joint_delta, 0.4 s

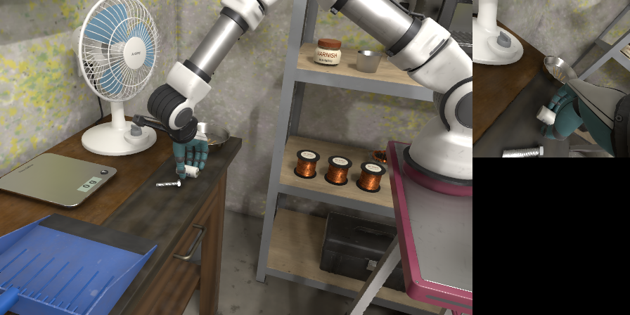R joints 1 54 28 96 -64 70 153, 850 -30 780, 0 0 -100, 0 -100 0, 37, tips 15 21 125, 21 73 125, 4 73 125, -12 73 122. Camera 535 692 1250, 22 -85 -48, -95 -29 7

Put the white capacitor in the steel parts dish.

R500500500500500499501479t500512500i500488500m500488500r500488500
